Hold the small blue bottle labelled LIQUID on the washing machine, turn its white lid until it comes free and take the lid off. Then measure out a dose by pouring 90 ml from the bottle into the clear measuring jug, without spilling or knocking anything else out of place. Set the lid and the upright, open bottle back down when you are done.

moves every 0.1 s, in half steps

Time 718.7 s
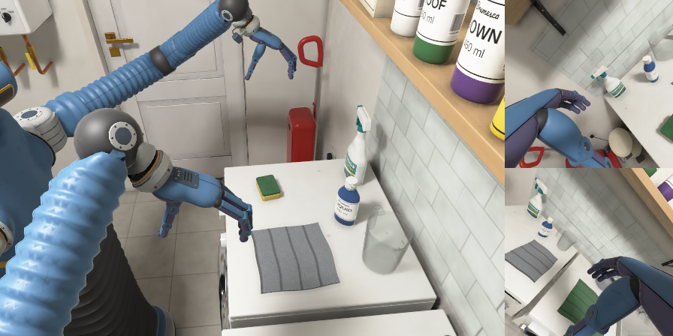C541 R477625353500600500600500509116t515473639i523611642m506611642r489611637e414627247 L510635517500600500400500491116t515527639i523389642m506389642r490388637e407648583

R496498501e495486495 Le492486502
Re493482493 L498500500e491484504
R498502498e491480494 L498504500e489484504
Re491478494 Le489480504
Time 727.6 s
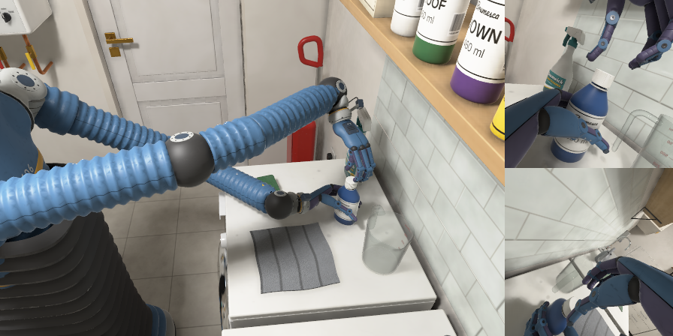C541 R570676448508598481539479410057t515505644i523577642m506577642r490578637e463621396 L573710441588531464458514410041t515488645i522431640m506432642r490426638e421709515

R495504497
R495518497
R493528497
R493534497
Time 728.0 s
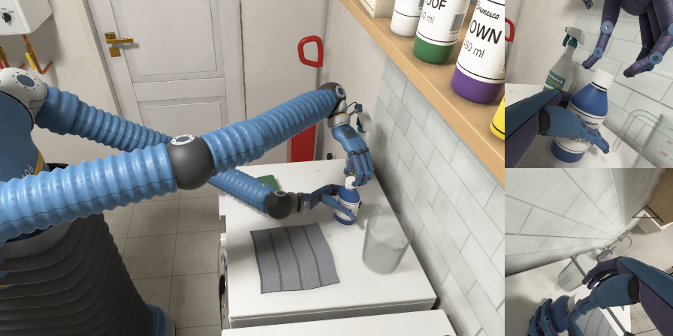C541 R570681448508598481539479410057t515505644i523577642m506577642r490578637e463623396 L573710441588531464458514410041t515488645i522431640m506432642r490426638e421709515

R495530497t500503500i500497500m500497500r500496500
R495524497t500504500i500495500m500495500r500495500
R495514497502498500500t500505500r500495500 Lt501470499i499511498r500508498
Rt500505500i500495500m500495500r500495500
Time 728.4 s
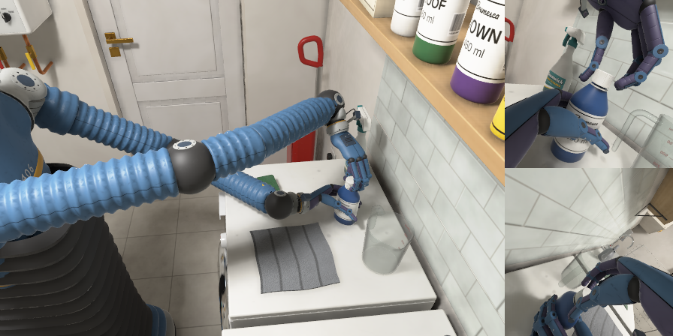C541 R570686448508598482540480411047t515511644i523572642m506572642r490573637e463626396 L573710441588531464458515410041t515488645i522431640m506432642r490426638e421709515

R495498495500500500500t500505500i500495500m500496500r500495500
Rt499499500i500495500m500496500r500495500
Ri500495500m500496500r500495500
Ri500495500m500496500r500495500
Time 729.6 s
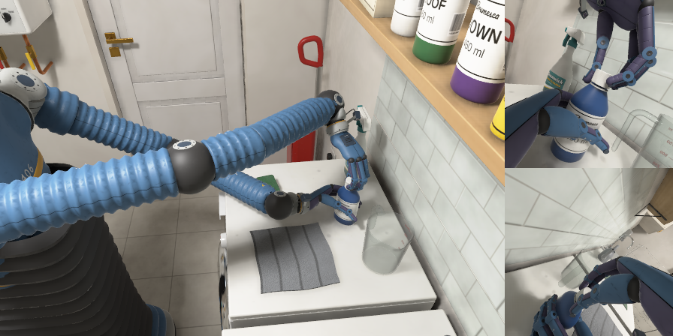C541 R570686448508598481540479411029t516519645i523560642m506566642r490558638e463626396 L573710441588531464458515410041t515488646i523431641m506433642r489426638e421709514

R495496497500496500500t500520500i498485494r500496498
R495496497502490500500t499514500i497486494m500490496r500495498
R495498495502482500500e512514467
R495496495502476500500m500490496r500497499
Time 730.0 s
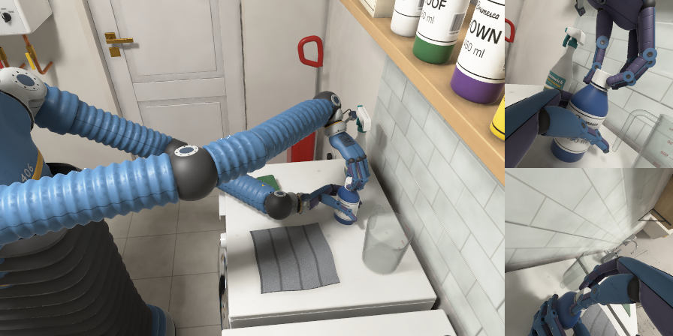C541 R569686448510598482548479415029t517519646i523560642m506566642r489556637e464626391 L573710441588531464458515410040t515487646i523432641m506433642r489426638e421709514

R495496495502468500500t498519499i498484494m500490496r500499500
R493496497502460500500t497523499i498483493m500489496
R493494497502450502500t497526498i498482492m500488495r501500500 L500496498498500502500
R493496497502440502500t495524498r501501500e517498407
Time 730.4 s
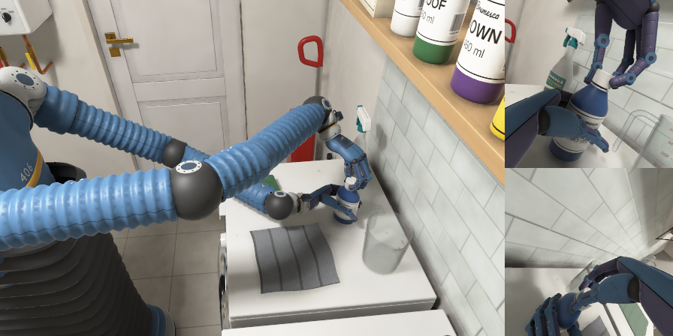C541 R569686448515598486572479433024t519523646i523559642m506565642r489556637e468623375 L573710441588531465459515410038t514486646i523432641m506433642r489426638e421708514

R493494495502430500500
R493494493504418499500t493523498 L498496498
R492494491504408501500i497483493r500498500
R494494489502406502500i497485494r500495498
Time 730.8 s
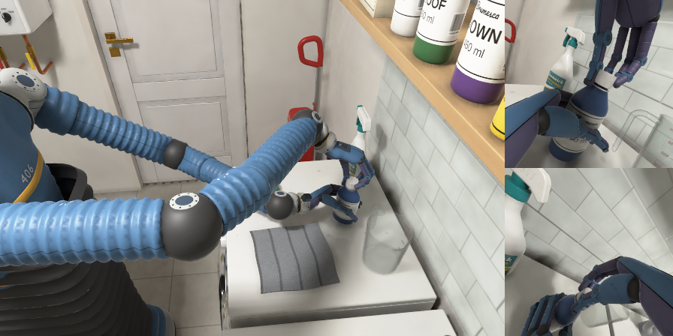C541 R568686448520598497597479486024t514523646i524557641m506566642r489559638e470620351 L573710441588531465459515410038t514486646i523432641m506434642r489426637e422709514

R494496489502408500500
R496496491504410501500r501496498
R496496491502414502500
R498496492502424502500
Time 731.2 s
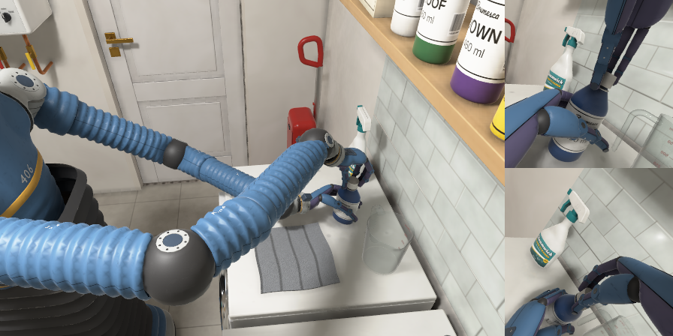C541 R567686448518598509587480546024t514523646i524557641m506566642r489559638e468621331 L573710441588532464459514410038t514486646i523432641m506434642r489426637e421709514

R501496494504438501500t499523498r501494498e496508478
R501496496504454499500
R502496498502470500500t499514499i498492497m499492497r501496499 L496496501
R500496498500484500500t500503500i500499500m500499500r500499500
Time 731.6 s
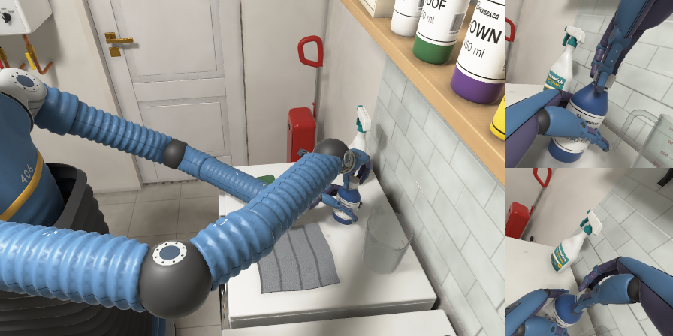C541 R568686447515598516569478569026t514521646i523557641m506567642r489558638e468622327 L574710441588532464458514410038t515486646i523432641m506434642r489427637e421709514

Rt500501500i500501500m500501500r500501500
Rt499500501
R498496498500500502500t499501500i500500499m500501499r500502500
Rt499500500r500502500
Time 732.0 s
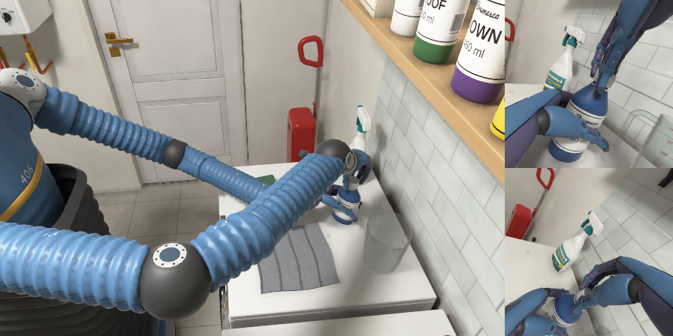C541 R567686447514598516569479569030t514519646i524560641m506568642r489560638e467623327 L573710441588532464458514410038t515486646i523432641m506434642r489427637e421709514

Rt499497500i500503500m500504500r500505500
Rt500490499i500512500m500506500r500510499 Li499508499m499509496
R498496500t500488497i500516500r500511499
Rt501490497i499511500m500501500r501509500 L498496500
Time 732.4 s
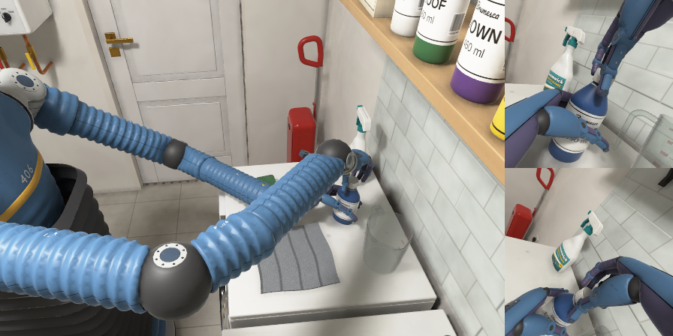C541 R568686447514598516569479569051t514508644i524574641m506574642r489572637e467623327 L573710441588531464458514410038t515486646i522431641m505434642r489427637e421709515

Rt501498499i499503501
Rt500502500i499499501
hold
R498496500t500502500i500499500
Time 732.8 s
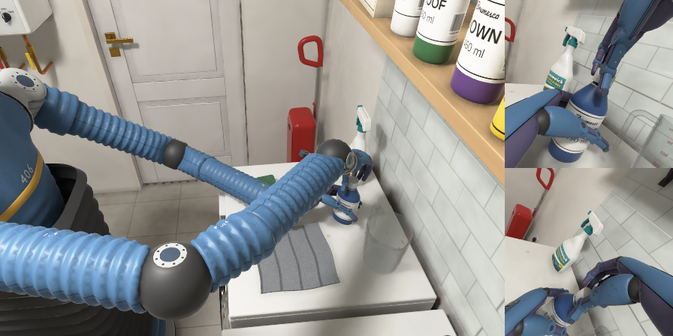C541 R568686447514598516569479569050t515509644i523574642m506573642r490574638e468623327 L573710441588531464458514410038t515486646i522431641m505434642r489427637e421709514

R498496502500506500500
R496496503500520500500
R494496503500536500500e503488518
R497496505498550500500e505522524
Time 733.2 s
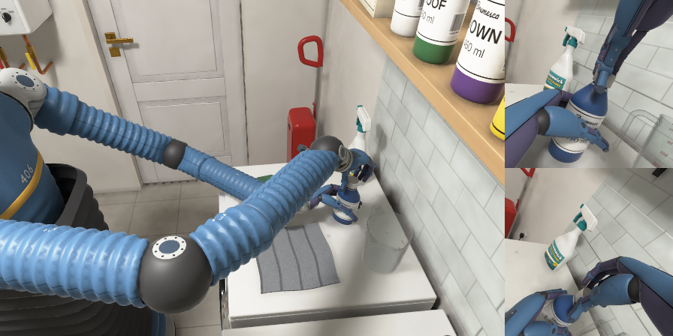C541 R568685447516598513581479555049t515510644i523574642m506573642r490575638e468621328 L573710441588531464458514410038t515486646i522431641m505434642r489427637e421709514

R497498505498562500500e507532535
R499500506498578498500
R502494508498590498500
R500496508498598498500
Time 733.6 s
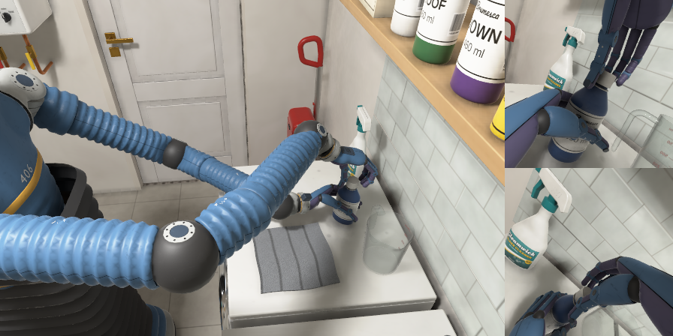C541 R569686448520598502598480501049t515510644i523574642m506573642r490575638e469623338 L573710441588531464458514410038t515486646i522431641m505434642r489427637e421709514

R502496508498602500500
R501496506496604501500
R503496504496602501500
R501494504496594501500t500499500e478534669 Lt500473499m500508497r501507499
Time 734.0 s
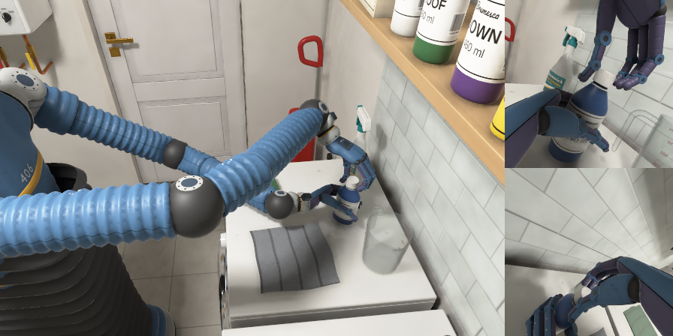C541 R570685448516598489573481435049t515510644i523574642m506573642r490575638e469624366 L573710441588531464458514410038t515486646i522431641m505434642r489427637e421709514

R500496500496582501500t500499500i500499500m500499500r500498500
R498500498496562501500t500501500i500495500m500495500r500495500
R497498496498542500500t500501500i500495500m500495500r500494500
R495498497498524500500t501500500i500495500m500495500r500494500 L497496496
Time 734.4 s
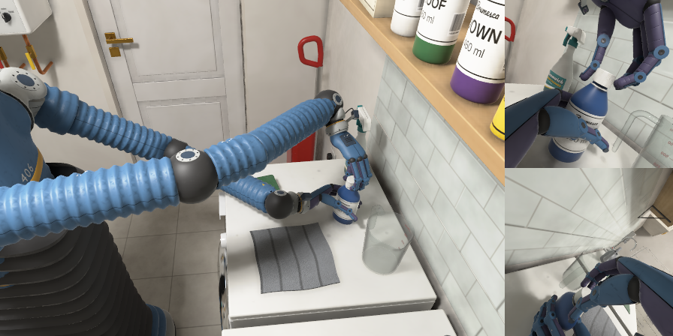C541 R570686448509598483541480411044t515509644i523569642m506568642r490569638e464628392 L573710441588531464458514410039t515486646i522431641m505434642r490427638e421709514

Rt500499500i500495500m500495500r500494500
Ri500495500m500495500r500494500
Ri500495500m500499500r500494500
Ri500495500r500494500
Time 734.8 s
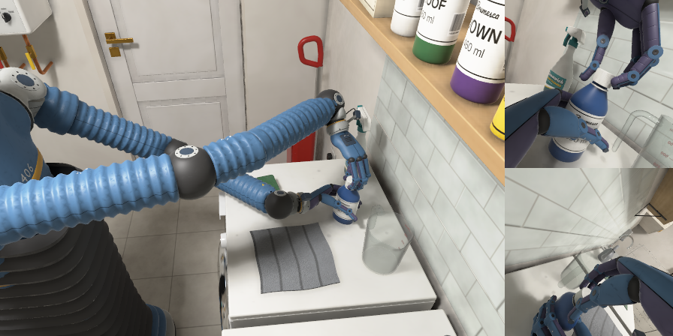C541 R570686448509598481540480411041t515509644i523562642m506566643r490561638e463629395 L573710441588531464458514410038t514486646i522431641m505434642r490426638e421709514

Ri500495500r500494499
R495496497i500499500m500499500r500497499 L498496498
Rt500509501i499495498m500496499
Rt500517502i498492497m500494498r500501500
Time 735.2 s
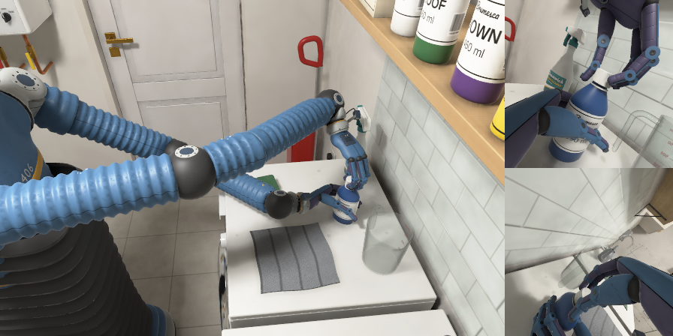C541 R570686448509598481540479411036t515512644i523560642m506565642r490557637e463629395 L573710441588531464458514410039t514486646i522431641m506434642r490426638e421709514

Rt501518501i498490496
Rt500518501i498488495m500492497 L500496498
Rt500518500i498486494m500491496
hold
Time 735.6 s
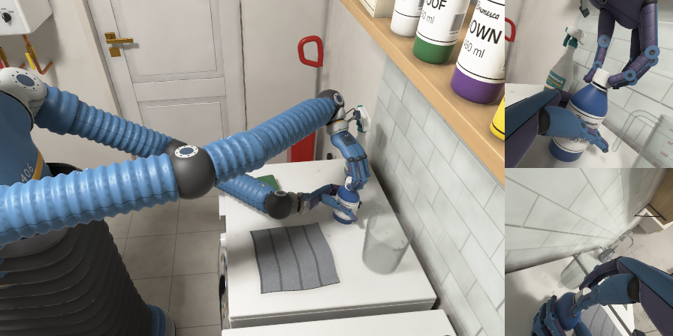C541 R570686448509598481540479411030t515517645i523560642m506565643r490558637e463629395 L573710441588531464459514410038t514486646i522431641m505434642r490426638e421709514

Rt500517500m499490496
Rt500519500i498485494
R495496497502492502500m500489496
R493496497502482502500t500519500r500499500
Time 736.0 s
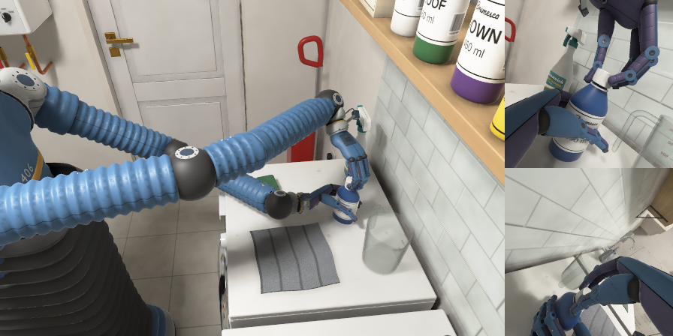C541 R570686448509598482543480412029t515519646i523560642m506565643r490558637e463629394 L573710441588531464459514410038t514486646i522431641m506434642r490426638e421709514

R495496495502468500500t500521499i498484493m500488495e521506441 Lt503473499
R495496495502456500500t500525499i498482493m500487495
R493496495502442500500
R491496496502430500500
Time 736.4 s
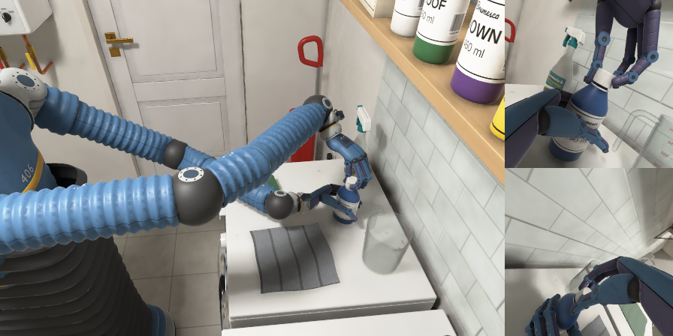C541 R569686448516598486571479433027t515521646i524559642m506565643r490558637e468627375 L573710441588531464459514410039t514487646i522431641m506434642r490426638e421709514

R491496494502418502500t500524498m500487494
R493496493502410502500
R492496491502408502500
R492498491504408501500
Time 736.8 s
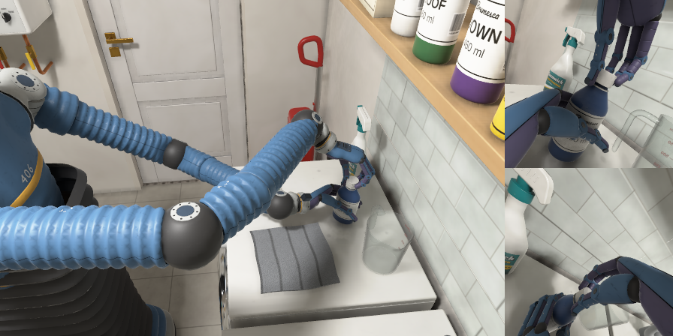C541 R568685448521598497597479489027t514520646i524559642m506566643r490558638e470624349 L573710441588531464459514410039t514487646i522431641m505434642r490426638e421709514

R494498491504408501500
R496498491502408502500
R497498493502416502500
R497498493504426501500
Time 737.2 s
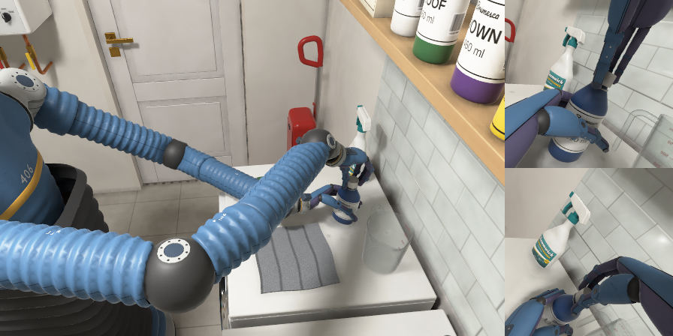C541 R568685448518598510585479549027t514521646i524559642m506566643r490558638e468625330 L573710441588531464459514410039t515486646i522431641m505434642r490426638e421709514

R499498494504440501500e497506482 L498496500
R499498496502458502500t502521499i497485494m499487495
R500498498502476502500t501509500i498493498m500494498r500499500e501510506
Rt500499500i501500500m501500500r500501500
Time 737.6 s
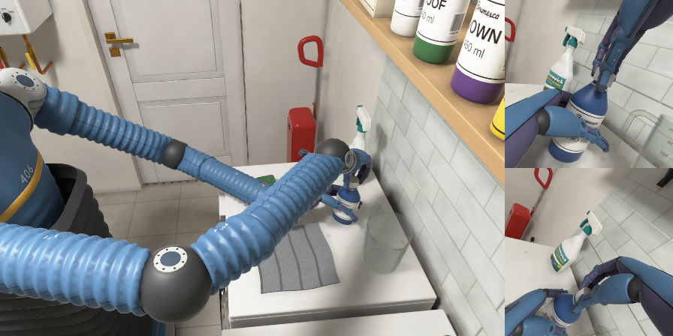C541 R568685447515598516569478569029t515519646i523561643m506566643r490558638e467625327 L573710441588531464458514410039t515486646i522431641m505434642r490427638e421709514

Ri501500500m501501500
Ri500500499
Rt499501500i499500499m500501499r500502500 L498496500
Rt499500500i499501499m500502499r500503500
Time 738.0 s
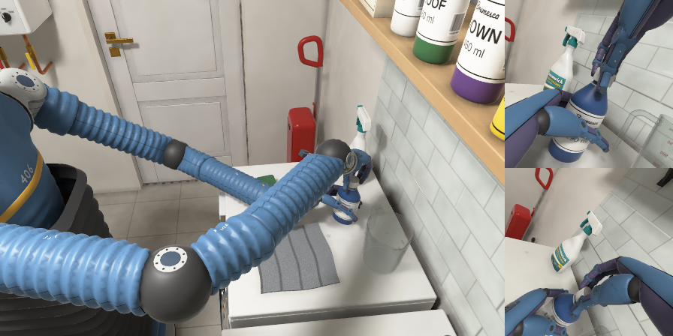C541 R568685447514598516569479569034t514517646i524562642m507569643r490560638e467625327 L573710441588531464458514410039t515486646i522431641m505434642r490427638e421709514

R498496500t500495500i500506500m499505500r500507500
Rt501490499i499513500m499506500r500511500
Rt501489498i499510500m499504500r500512500
Rt501495498m500501499
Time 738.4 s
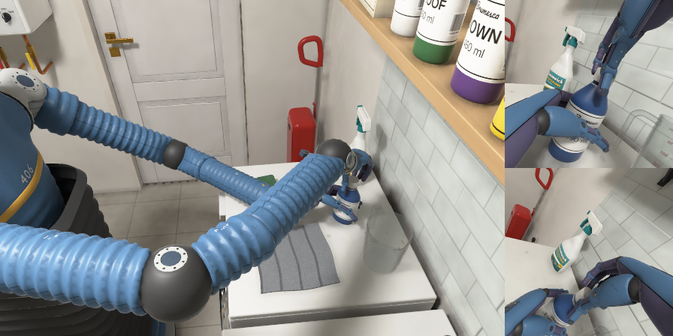C541 R568685447514598516569479569053t515506644i523574642m506574643r490573638e467625327 L573710441588531464458514410039t515486646i522431641m505434642r490427638e421709514

Rt500500499i500500501r500503500
Rt500503500i500499500
hold
hold
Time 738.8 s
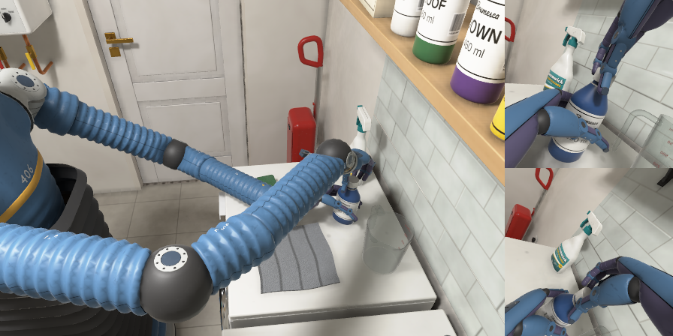C541 R568685447514598516569479569050t515509644i523573642m506574642r490574638e467625327 L573710441588531464458514410039t515487646i522431641m505434642r490427638e421709514

R496496501498510500500
R496496503498524500500
R495496505500542500500e504502520
R497496505500558498500e505516527 Lt500473499m500508497r500507499
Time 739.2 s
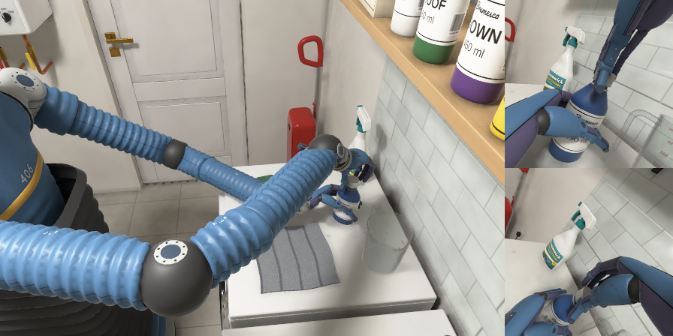C541 R568686447516598512583480552050t515509644i523573642m506574642r490574638e468623328 L573710441588531464458514410039t515487646i522431641m505434642r490427638e421709514

R499496506498572498500
R499498506498586500500
R500496508498596500500
R502494508498600498500
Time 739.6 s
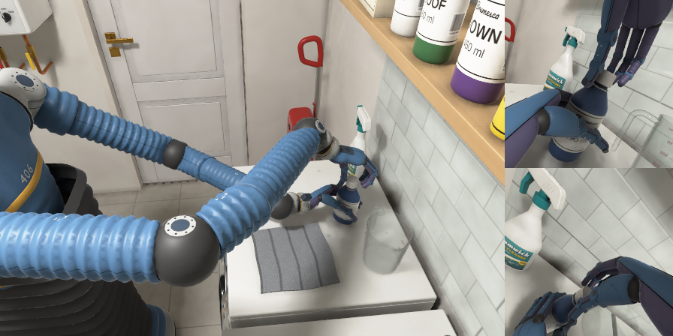C541 R569686448520598501598480492050t515509644i523573642m506574642r490574638e469623340 L573710441588531464458514410040t514487645i522431641m506433642r490426638e421709514

R502494508498602498500
R501494506496604501500
R503496504496600501500
R502496502496588501500
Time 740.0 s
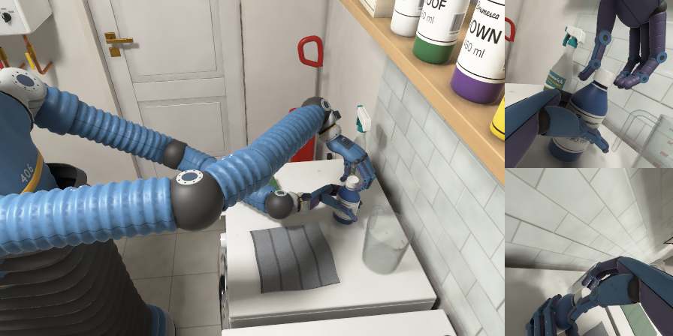C541 R570685448515598487568481429050t515509644i523573642m506574642r490574638e469624370 L573710441588531464458514410040t514487645i522431641m506434642r490427638e421709514

R500498498496572501500i500498500m500497500r500497500
R498496498498552500500i500496500m500495500r500495500
R495496497498534500500i500496500r500495500 L497496496
R495496495498516500500i500496500m500495500r500495500 L497496496
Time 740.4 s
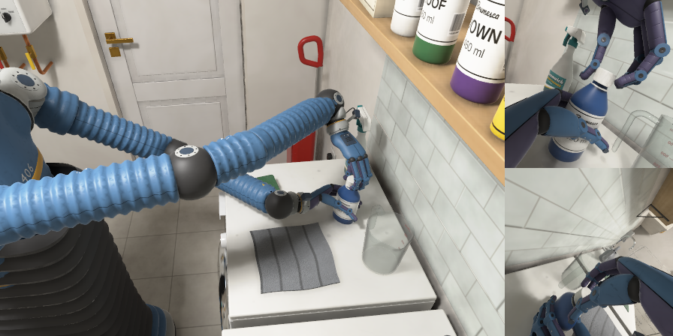C541 R570685448509598482540480411045t515509644i523569642m506569642r490569638e464627393 L573710441588531464458514410040t514487645i522431641m506433642r490426638e421709514

Ri500496500m500495500r500495500
Ri500496500m500495500r500495500
Ri500496500m500495500r500495500
Ri500496500m500501500r500495500 L498496498
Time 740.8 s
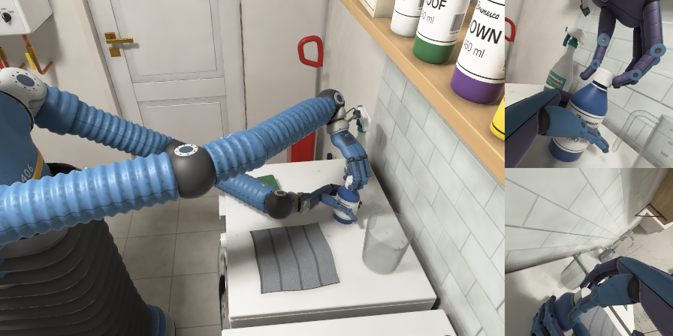C541 R570685448509598482540480411041t515509644i523564642m506564642r490562638e463628395 L573710441588531464458514410040t514487645i522431641m506433642r490426638e421709514

R496498499i500496500m500501500r500495500
Ri500496500r500495500
Rt500504501i500499500m500498500r500499500
Rt501515502i499493498m500495499
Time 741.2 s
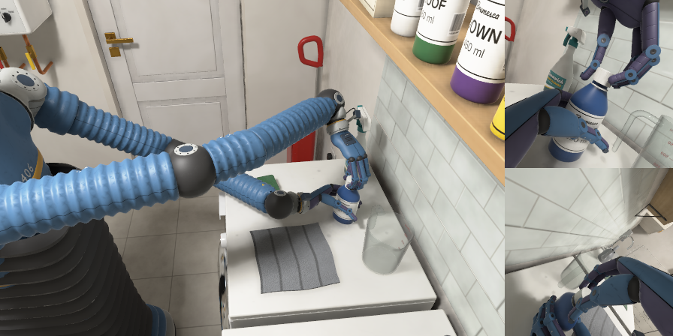C541 R570685448508598481540480411038t515510644i523562642m506565642r490558638e463628395 L573710441588531464458514410040t514487645i522431641m506433642r490426638e421709514

R495496497500498500500t501521502i498490496m500494498
R495496497500488500500t501522501i498487495m500492497
R495496495502476500500t500518500m500491496
R495496495502462500500t500520499i498484494m500488495r500498500e520500425
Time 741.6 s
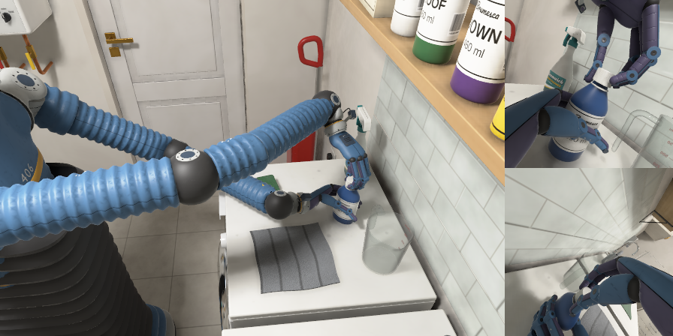C541 R570685448511598482551479416030t516518646i523561642m506565643r490559638e465627389 L573710441588531464458514410040t514487645i522431641m506433642r490426638e421709514

R493496495502448500500t499523499i498482493m500486495
R493496495502436502500t500527499i497481493 Lt503472500i500509499r500508498
R493496495502424502500t500528498i497481492m499485494
R491496496502414502500
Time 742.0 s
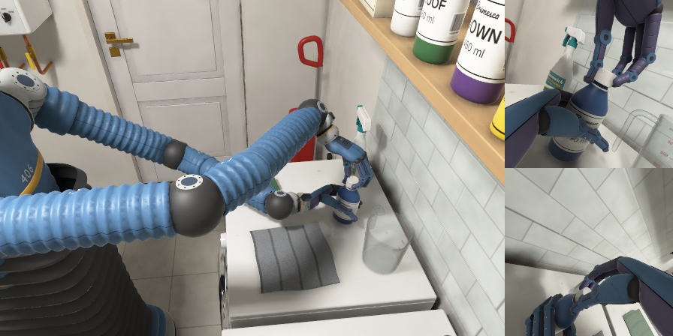C541 R569685448518598489584479451027t515520646i523560642m506565643r490557638e469623366 L573710441588531464459514410038t515486646i523431641m506433642r490426638e421709514

R491496494502410500500
R492496491504408501500r500495498e499514376
R494496491504406501500e495520389
R496498491504406501500
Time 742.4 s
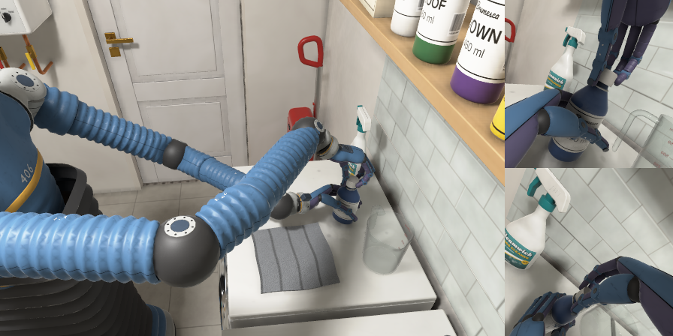C541 R568685448521598503597479514027t515521646i523560642m505565643r489556637e469623340 L573710441588531464459514410038t515486646i523431641m506433642r489426638e421709514

R496498491502410502500t500526498r500498499e491500431
R497498493502420502500e494502456
R499498494504434501500e495506474
R501498496504452499500
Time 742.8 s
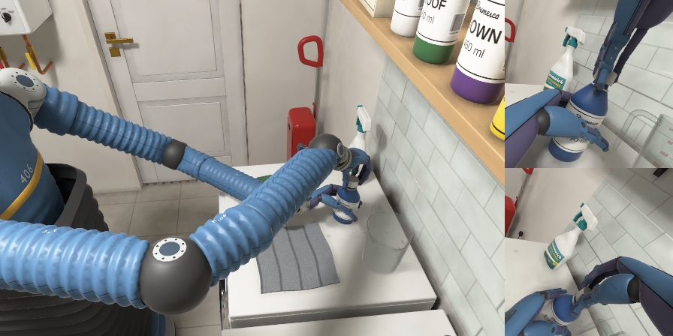C541 R568685447516598513576479562027t514520646i523560642m505565643r489556638e468622328 L573710441588531464458514410038t515486646i523431641m506433642r489426638e421709514

R502496498504468499500 L498496500
R500494498502484500500
R498490498
R496486501t500525498i497482493
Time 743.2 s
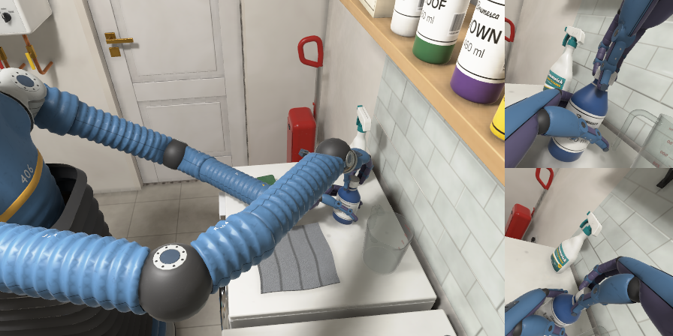C541 R568684447515598516569478569027t514520646i523559642m505565643r489556638e467624326 L573710441588531464458514410038t515485646i523431641m506433642r489427638e421709514

R498484500t500516499i498486495m501487494r500498499
Rt500515500i498487496m501487495 L498496500
Ri498487495
hold
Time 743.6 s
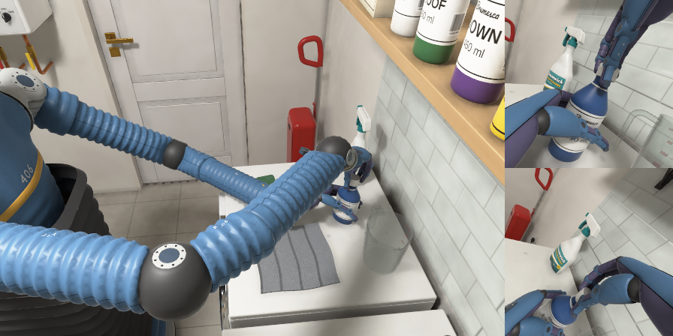C541 R568683447515598516569478569029t514518645i523559642m506565643r489556637e467623326 L573710441588531464458514410038t515486646i523431641m506434642r489427638e421709514

Lt501473499m499507498
hold
hold
R494496503
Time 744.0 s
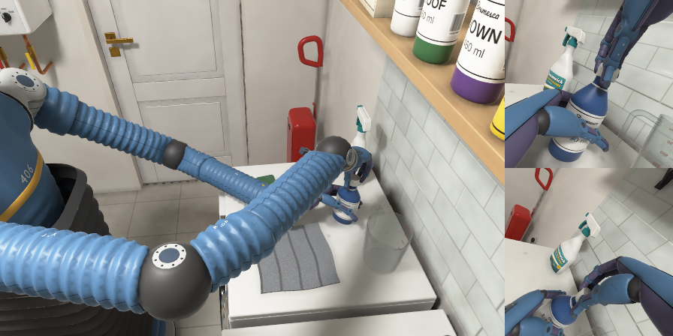C541 R568683447515598516569478569029t514518645i523559642m506565643r489556637e467623327 L573710441588531464458514410038t515486646i523431641m505434643r489427638e421709514

Rt501517500r501499500
hold
hold
R498474500
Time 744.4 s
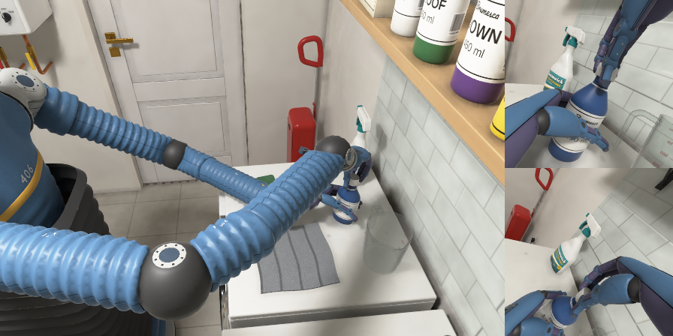C541 R568683447515598516569478569029t514518645i523559642m506565643r490557638e467623327 L573710441588531464458514410038t515486646i523431641m505434643r489427638e421709514

R499454496e502480508
R503442475500504498500e497472493 Le506492499
R510448447500508498500 L498494500
R519466421502512498500t502517500i498489496 L499478504502500500500
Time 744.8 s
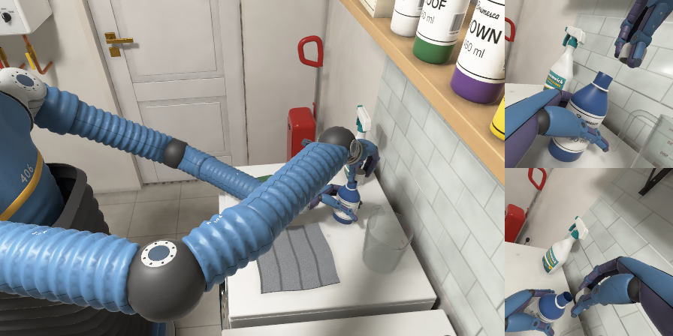C541 R570672440516597515571478566029t514518645i523559642m506565643r490557638e466617323 L573710441588531464458514410038t514486646i523431641m505434643r489426638e422708515

R524488404503514495500 L502460508504502499500
R525500397505516495500 L509442515512504500500
R527502395505516495500 L516434519522508500500e526454528
R525506397503516493500 L520442521531510500500e530446529
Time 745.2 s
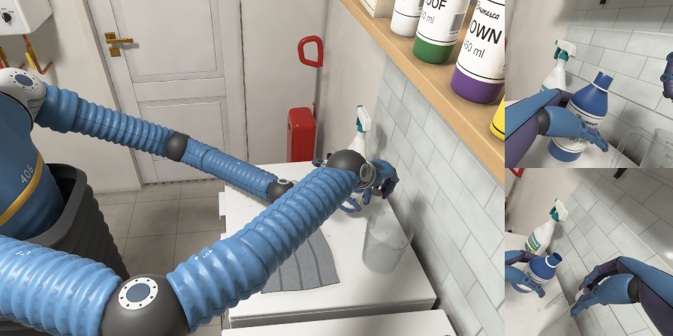C541 R576673418522596517578473557029t514518645i523559642m506565643r490556638e462617309 L576700444587534464455524414038t514486646i523431641m505434643r489426638e424703519

R525508399503516493500 L524458520533510500500e529450523
R525510399503516495500t501516500m499488494r499500500 L528470519535512499500e526454517
R525514399503516495500 L530472517535512499500e525454515
R525514399503516493500 L529472513533512500500e526454509
